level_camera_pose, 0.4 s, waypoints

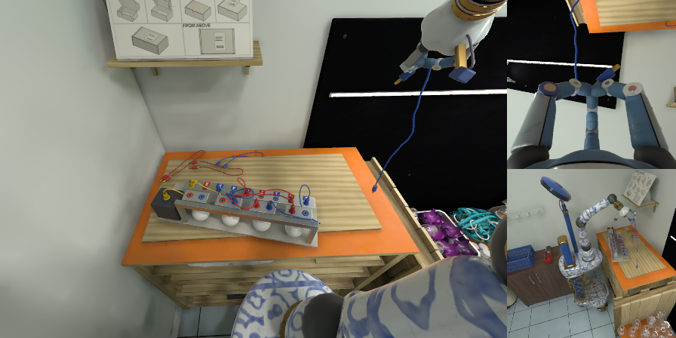R 359 153 464, 27 75 61, -82 -15 55, 0, tips 0 -6 134, 5 4 133, -7 5 135. Base. Head -3 46. Camera 1597, 0 72 70, 100 0 0
R590538366527575561418485555000t500500500i500500500m500500500 B500500500 E500500

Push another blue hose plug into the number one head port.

R600543404530561573410492544000t500509493i491494492m511492491 E500501
